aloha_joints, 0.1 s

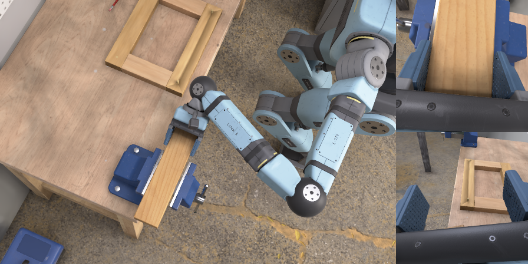R joints 46 17 -18 113 -79 73 -40, 517 -79 311, -6 99 -8, 96 8 26, 94. L joints 123 88 -124 117 37 -113 -71, 443 675 158, 0 84 -54, 100 0 0, 70. Torso joints 225. Camera 342 1084 1442, 5 -34 -94, -92 -39 9
[2.138, 1.535, -2.172, 2.042, 0.650, -1.964, -1.246, 0.74, 0.811, 0.297, -0.311, 1.980, -1.381, 1.278, -0.703, 1.00, 0.225]

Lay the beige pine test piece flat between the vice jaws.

[2.114, 1.533, -2.181, 2.041, 0.642, -1.949, -1.221, 0.64, 0.810, 0.297, -0.311, 1.980, -1.380, 1.278, -0.703, 1.00, 0.225]
